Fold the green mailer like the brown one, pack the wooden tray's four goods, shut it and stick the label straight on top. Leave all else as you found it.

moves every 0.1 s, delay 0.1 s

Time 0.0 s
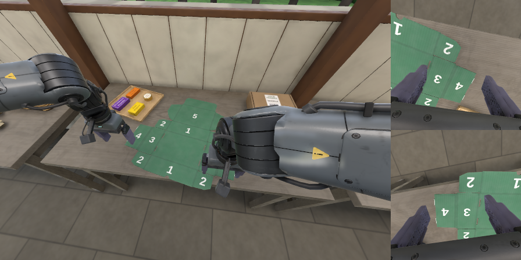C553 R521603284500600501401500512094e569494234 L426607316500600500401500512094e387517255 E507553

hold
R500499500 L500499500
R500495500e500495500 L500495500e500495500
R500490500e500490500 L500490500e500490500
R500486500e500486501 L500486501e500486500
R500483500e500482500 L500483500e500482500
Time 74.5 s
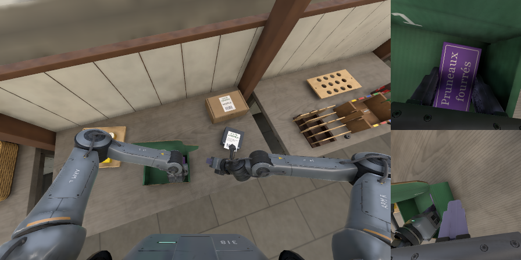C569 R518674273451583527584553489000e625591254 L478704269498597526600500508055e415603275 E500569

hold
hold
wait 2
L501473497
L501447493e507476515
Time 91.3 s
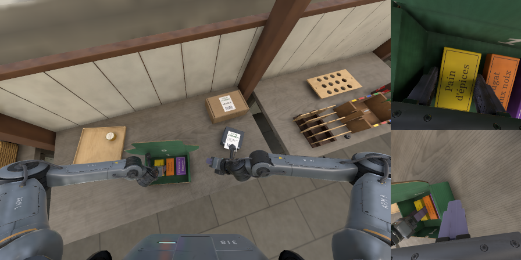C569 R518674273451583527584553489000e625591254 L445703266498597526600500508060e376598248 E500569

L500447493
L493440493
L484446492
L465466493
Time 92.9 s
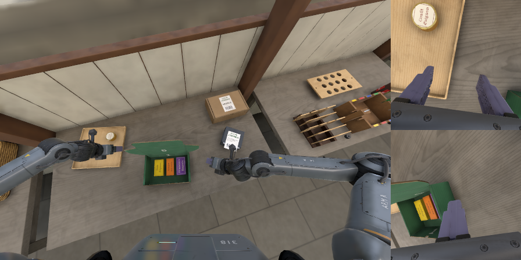C569 R518673273451583527584553489000e625591254 L382680292499597526600499506074e356571218 E500569

L459507546e510509532
L466520537500501500500
L475532527
L487527513
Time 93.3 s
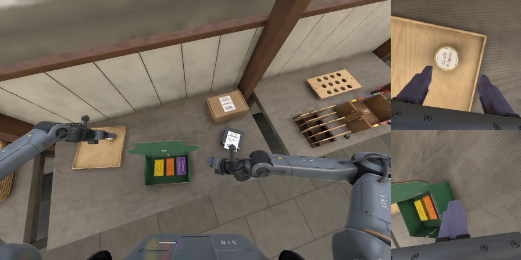C569 R518674274451583527584553489000e625591254 L365685311499597526600499505078e360576232 E500569

L496511504501500501503
hold
hold
hold
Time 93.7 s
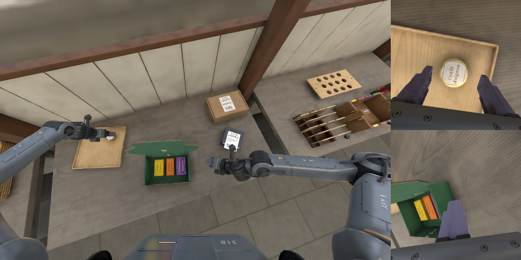C569 R518674273451583527584553489000e625591254 L361692315499596526600500505078e363580237 E500569

hold
hold
hold
L499511500500500500496
L498522501
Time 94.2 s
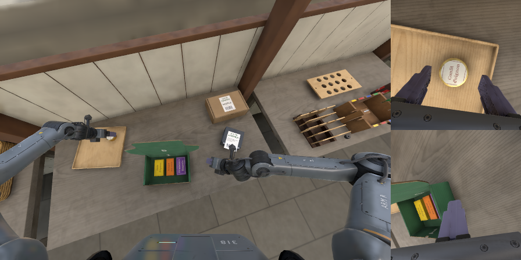C569 R518674273451583527584553489000e625591254 L361692315499596526600500505081e363580237 E500569

L499523501
L499518500
L499512500500499500496
L500507500
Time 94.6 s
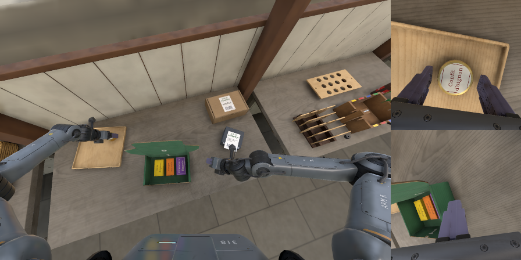C569 R518674273452583527584553489000e625591254 L361701315499596526600500505077e366585240 E500569

L500502500500500500496
L500500500
L500500500500500500496
hold
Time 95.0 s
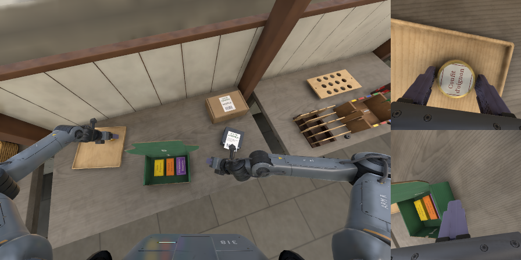C569 R518674273451583527584553489000e625591254 L361703315499597526600500505069e366586241 E500569

L500500500500500500496
hold
L500500500500500500496
hold
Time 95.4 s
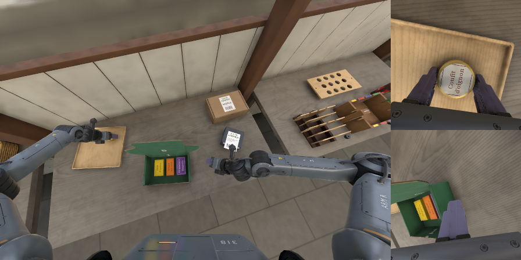C569 R518674273451583527584553489000e625591254 L361703315499597526600500505061e366586241 E500569

L500500500500500500496
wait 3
L500500500500500500505
hold
hold
L501473499
L504448495
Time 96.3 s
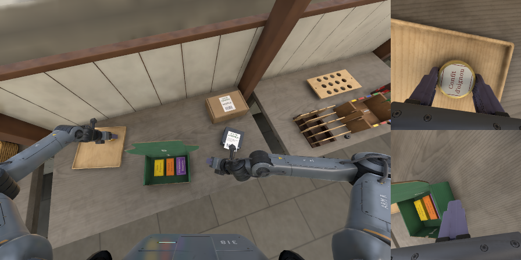C569 R518674273452583527584553489000e625591254 L361702315499597526600500505057e366586241 E500569

L515451481
L531470465
L541485456
L542491454500499500500
